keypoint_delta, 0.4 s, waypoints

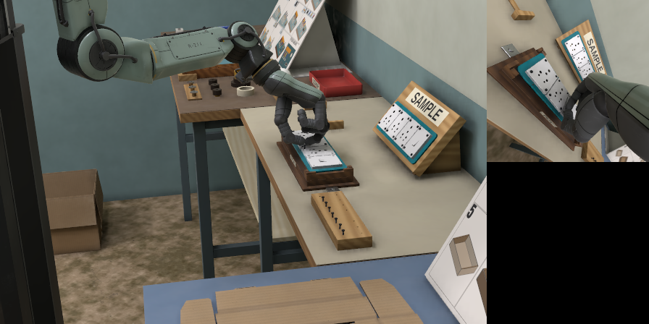R 107 573 1583, 6 90 -43, 99 0 14, 0, tips 22 47 129, 25 65 131, 8 53 85, -13 49 75. Base. Camera 619, -2 36 93, 100 4 0

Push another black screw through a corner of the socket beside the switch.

R500501500t501498500i500503500m500500501r500500501 B500500500
